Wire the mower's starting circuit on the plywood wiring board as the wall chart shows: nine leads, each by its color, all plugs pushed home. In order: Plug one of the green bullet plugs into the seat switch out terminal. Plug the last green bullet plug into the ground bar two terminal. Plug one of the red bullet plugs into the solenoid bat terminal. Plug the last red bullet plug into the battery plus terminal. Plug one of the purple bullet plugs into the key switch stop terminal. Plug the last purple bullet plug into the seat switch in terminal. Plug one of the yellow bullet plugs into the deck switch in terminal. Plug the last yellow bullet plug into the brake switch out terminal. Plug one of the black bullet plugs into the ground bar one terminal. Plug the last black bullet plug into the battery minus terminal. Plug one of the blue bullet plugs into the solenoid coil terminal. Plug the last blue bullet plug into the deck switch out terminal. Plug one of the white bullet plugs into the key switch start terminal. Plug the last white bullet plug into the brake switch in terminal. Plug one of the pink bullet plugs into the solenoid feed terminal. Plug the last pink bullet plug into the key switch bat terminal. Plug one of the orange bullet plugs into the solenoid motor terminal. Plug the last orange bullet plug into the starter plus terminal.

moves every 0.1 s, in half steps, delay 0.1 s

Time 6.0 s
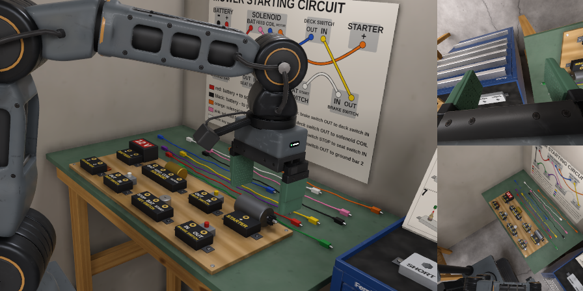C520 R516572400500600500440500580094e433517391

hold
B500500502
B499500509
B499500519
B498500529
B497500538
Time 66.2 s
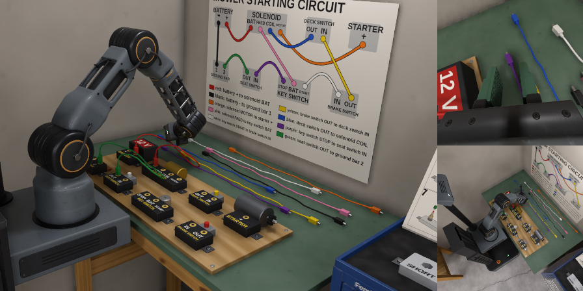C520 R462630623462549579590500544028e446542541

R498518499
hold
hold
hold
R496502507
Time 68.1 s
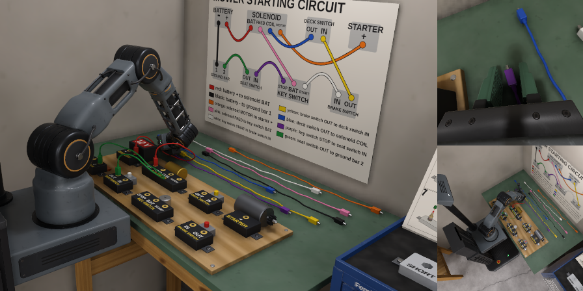C520 R454642636458549577588500548028e445553552

hold
hold
hold
hold
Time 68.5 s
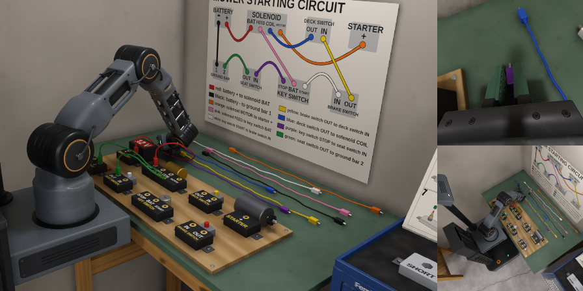C520 R454642636458549577588500548012e445553552

hold
R502490501
R502476501
R500448500
R500422500
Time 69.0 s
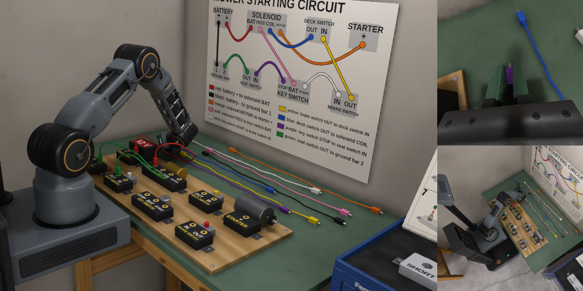C520 R454638636459549577588500547012e444550550

R501396498500498500500
R500380496498490499500
R497394479492470495500
R496420462483452489500
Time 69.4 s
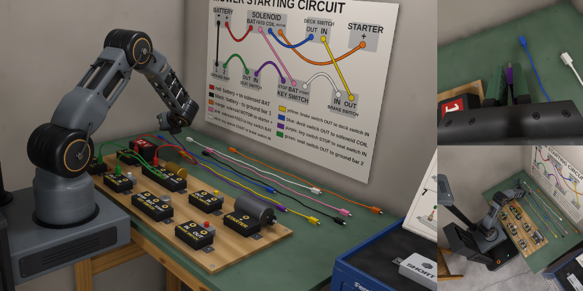C520 R454616635455550574585499552012e440539542

R498454451480440483500
R499480447480436480500
R498492444481434478500
R498494440485432476500
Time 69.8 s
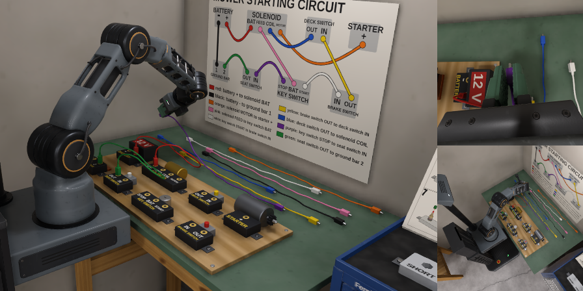C520 R453607625438566543556499583012e441539541

R498494437490432475500
R498494432491434473500
R500494426494434472500
R502492423497432475500
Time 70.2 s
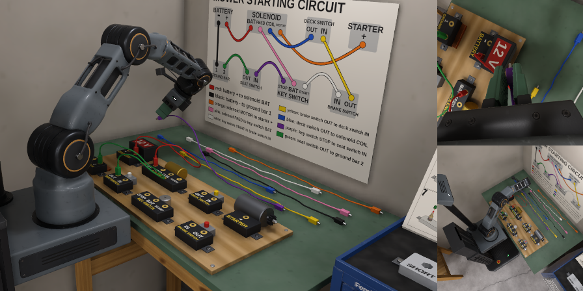C520 R453606613439578511517499598012e440538541

R504494417500432474500
R504494412506432473500
R504494405507432474500
R507494404511434476500
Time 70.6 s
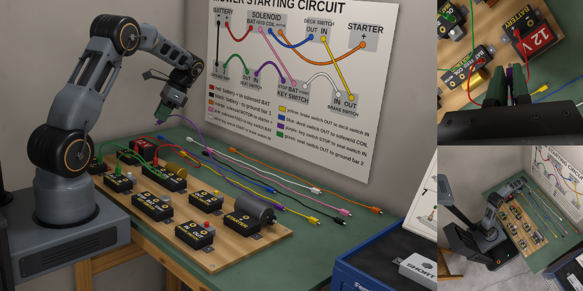C520 R454604596456589487470499595012e434531535

R509494401515432476500
R508492398517432478500
R509494397517432480500
R510496399520432484500
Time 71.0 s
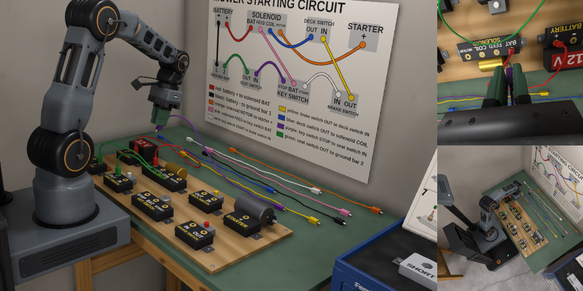C520 R456603573484597482425500566012e421519514

R510496407523434486500
R509498408525434490500
R509500416526434493500
R509504423525436495500
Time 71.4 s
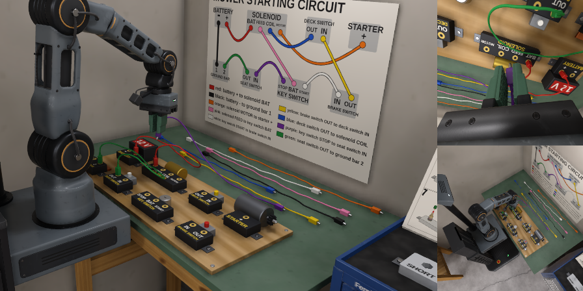C520 R458602555497600494405499530012e411517499

R510506433523438498500
R508508439523440501500
R507508448524442503500
R505510451522444507500
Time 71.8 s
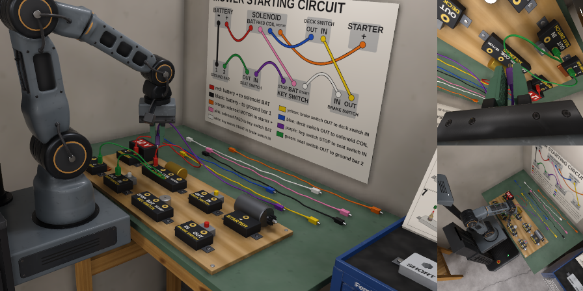C520 R460604541498599512401500484012e400517489

R506514454522442510500
R508516455521438511500
R505516456521436516500
R504516457520436517500
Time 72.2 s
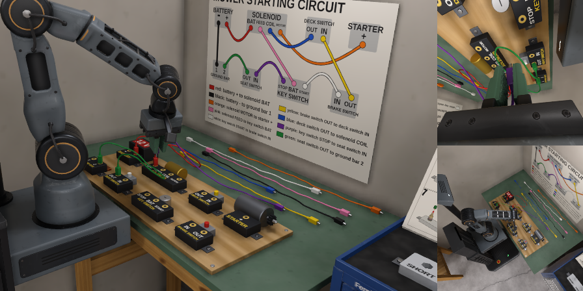C520 R461606531483595525417500445012e400517493

R503520462515442517500
R503522469512452515500
R501524479505470510500
R499524490501486506500
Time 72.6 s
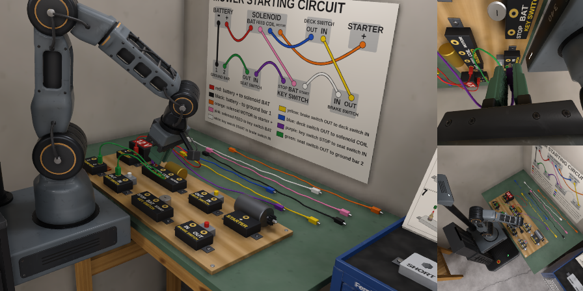C520 R461610523461589525446500416012e414517497

R499514497
hold
R500500500
hold
hold
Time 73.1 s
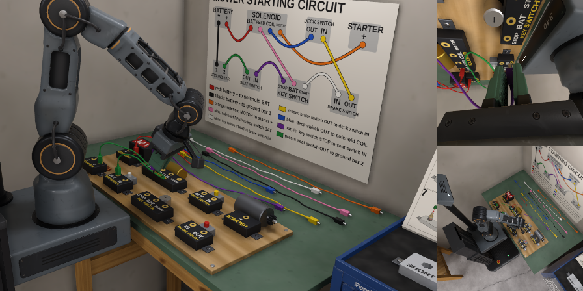C520 R461613521458588523451499413012e418517498

R495516504
R489534510
R481556514
R476568518
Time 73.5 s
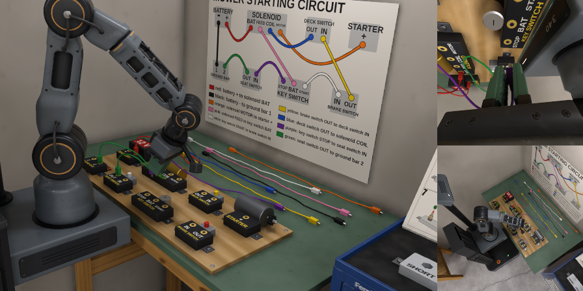C520 R460618523458588523451499413012e420517498

R481560514
R490542508
R495526504501500498500
R497516501
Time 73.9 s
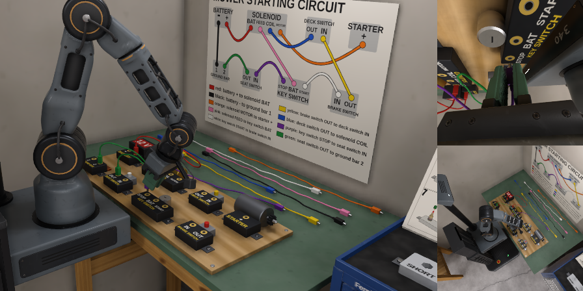C520 R456630525457587523451499413012e428519501

R500510500
R503512499
R502514501
R503516499
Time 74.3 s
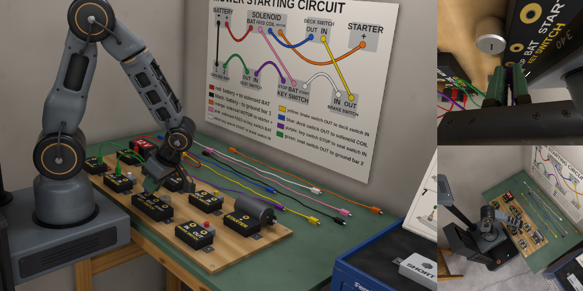C520 R456632525457587523451500413012e431520502

R503518499
R502520501
hold
R502512501
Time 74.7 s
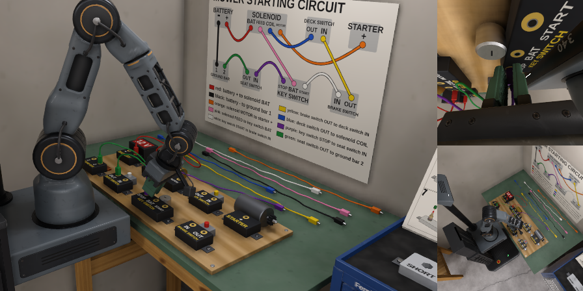C520 R456633525456587524451500413012e433520502

hold
hold
R502508501
R502506501498500496510
R502504501498500496506
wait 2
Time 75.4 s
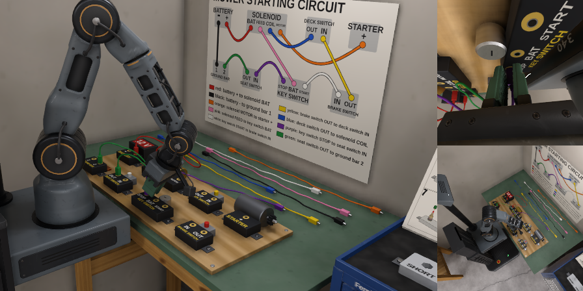C520 R456633525457587524451500413012e432520502

hold
hold
R500498500
R504490498
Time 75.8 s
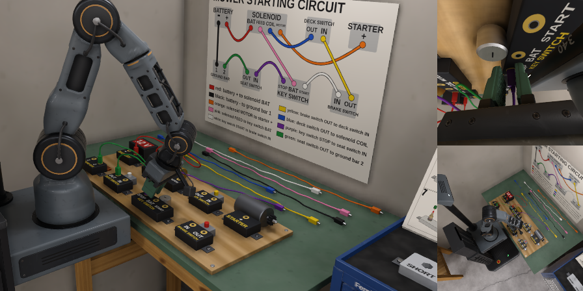C520 R457634525458588523451500413018e432520502

R507476497
R510456495
R512438493
R518418497497502493500
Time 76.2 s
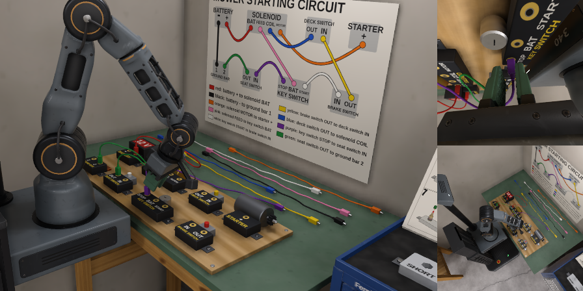C520 R458627524458588523451500413018e428519501

R529408502491504485504
R551422509478508467500
R577442514471512453500
R600458519466514445500
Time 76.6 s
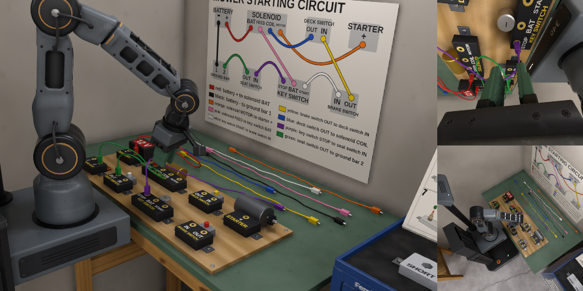C520 R469609526480597512446500416022e411517497

R612472522464514446500
R625488528464514448500
R630500531466512452500
R633508531467510455500
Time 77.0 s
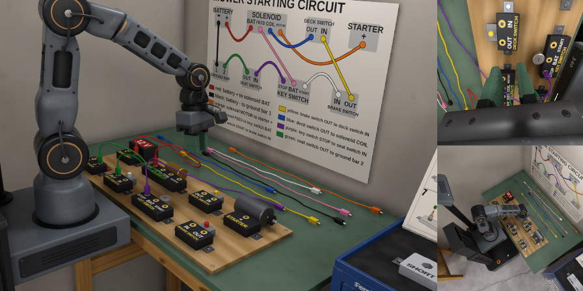C520 R494605531517598487438500422022e420517502

R631510529464510456500
R626514529461512453500
R618516528456514450500
R603522525453514451500
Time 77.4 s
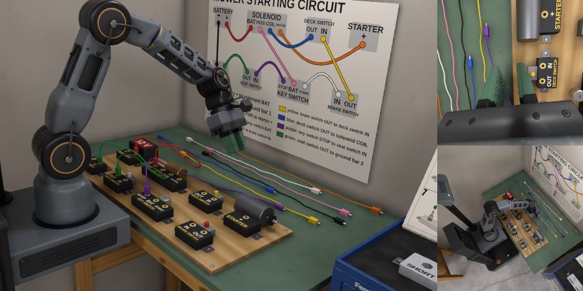C520 R521607536543580458431500428022e439525516

R589534521454512454500
R566562516463510462500
R543586511472508473500
R520594506485504486500
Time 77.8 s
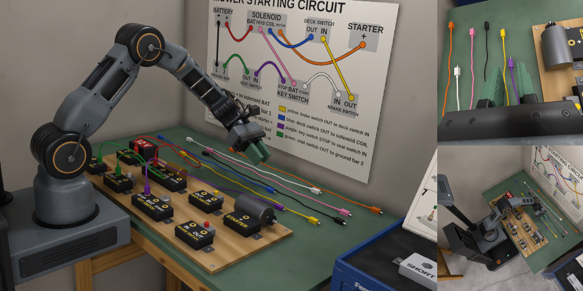C520 R534616540556554437425501433022e451537528

R504584500
R499562497
R499538497
R498518499
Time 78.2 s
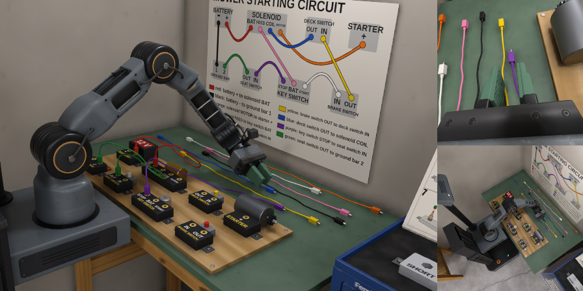C520 R536632540558549435425501434022e460549535

R498506499
hold
hold
R506504494
R512508489
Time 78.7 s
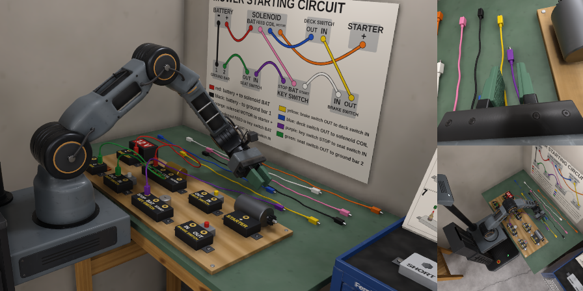C520 R536632540558549435425501434022e460549536

R521514478499500502500
R528518468
R534520462
R534522462500498500500
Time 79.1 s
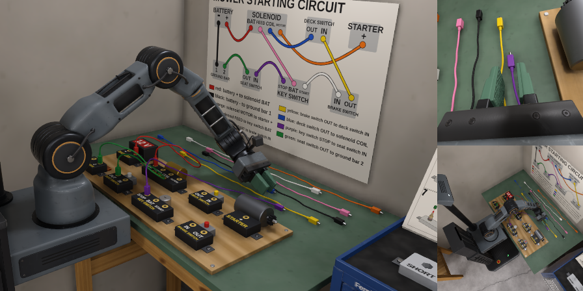C520 R541636535557549434425500434022e464552533

R525524473
R515524484
R507520493
R502516497
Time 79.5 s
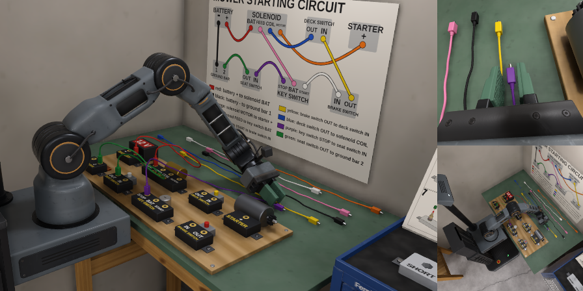C520 R546640530558549435425500434022e467555532

hold
hold
R500508500499500502478
hold
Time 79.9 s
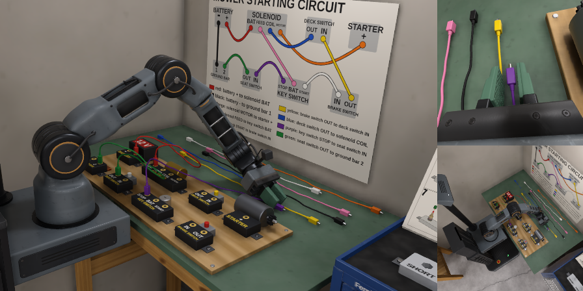C520 R546641530558548435425501433022e468556532

hold
hold
hold
hold
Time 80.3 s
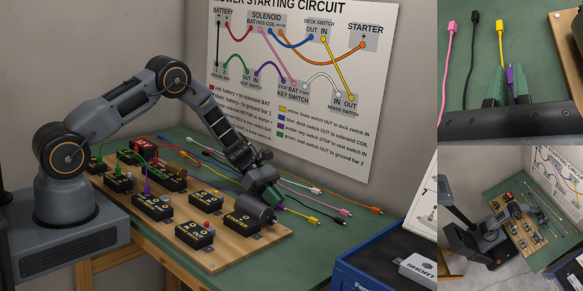C520 R546641530559548435426501433012e468556532

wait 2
R496496495
R496482495
R499452497
R502424501
R499398502
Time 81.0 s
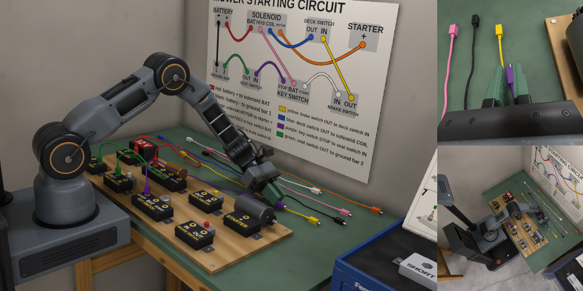C520 R546637529558549435425500433012e466553531

R492384502502496504500
R470388507515484514500
R443408511526472526500
R421440516531466537500
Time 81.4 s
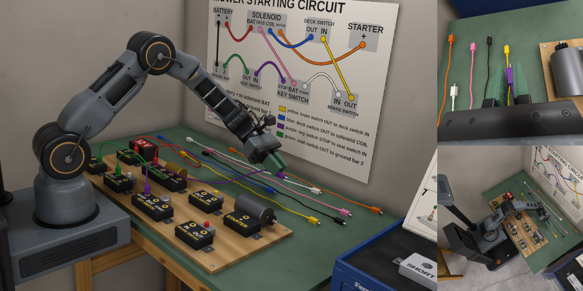C520 R543615530559554440429499430012e456538524

R409468520531462544500
R395482523529460547500
R383486522526460548500
R374488526522462547500
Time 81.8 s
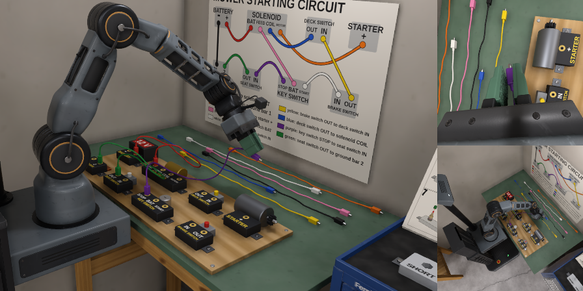C520 R521605535549583474454499411012e431521509

R368492527517466544500
R366494528512468544500
R363494528510466544500
R361494527507466548500
